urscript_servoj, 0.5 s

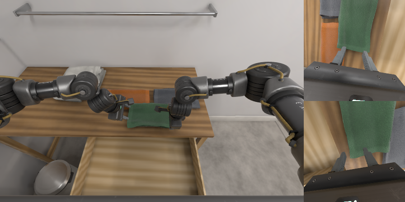R joints 77 17 -105 102 -70 -28 83, 484 -102 877, 21 5 -98, 98 -1 21, 53. L joints 71 34 -91 112 -60 -33 57, 514 127 929, 34 -29 -89, -92 10 -38, 51. Torso joints 832. Base. Head 0 52. Camera 125 0 1520, 61 0 -79, 0 -100 0
servoj([1.3398, 0.2936, -1.8336, 1.7829, -1.2149, -0.4909, 1.4498]) # right
rq_move(132) # right
servoj([1.2419, 0.5939, -1.5843, 1.9527, -1.0400, -0.5713, 0.9923]) # left
rq_move(138) # left
set_torso([0.832])
set_base([0.000, 0.000, 0.0000])
set_head([0.0002, 0.9090])

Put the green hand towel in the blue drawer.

servoj([1.2948, 0.6210, -1.6086, 1.9573, -1.2610, -0.4409, 1.2248]) # left
set_base([0.000, 0.000, -0.0001])
